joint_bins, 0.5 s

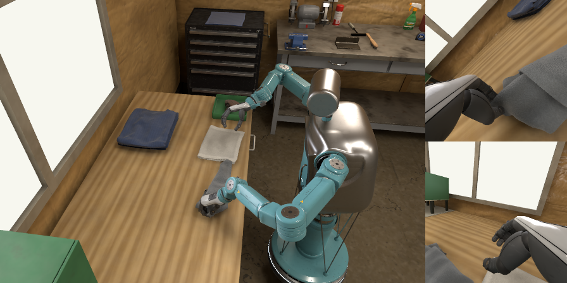R joints 109 57 -88 133 47 -53 101, 514 -89 1032, 20 58 -78, 97 -1 25, 39, tips 15 20 124, 21 74 125, 4 74 125. L joints 109 63 -111 115 50 -57 69, 552 297 851, 0 0 -100, -100 -5 0, 2, tips 16 -41 122, 21 -58 125, 5 -57 125. Torso joints 213. Base. Camera 409 1161 1979, 12 -76 -64, -99 -16 1

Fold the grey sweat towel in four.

128 128 128 128 128 128 128 104 128 128 128 128 128 128 128 128 128 132 129 131 130 134 123 124 0 128 128 128 128 129 127 127 129 128 128 128 128 128
